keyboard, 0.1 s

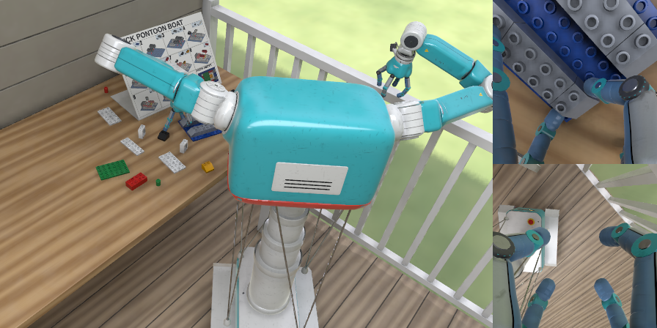R 578 861 1344, -1 99 12, 77 9 -63, 62, tips 0 -38 123, 38 0 123, 0 37 123, -38 0 123. L -115 1109 1393, 16 98 11, 52 1 -85, 30, tips 0 20 122, 81 0 120, 0 -24 122, -85 0 117. Base. Camera 1134, 7 68 73, 99 -10 0

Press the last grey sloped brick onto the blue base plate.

R> x1 L> z3 middle 0 -1 0
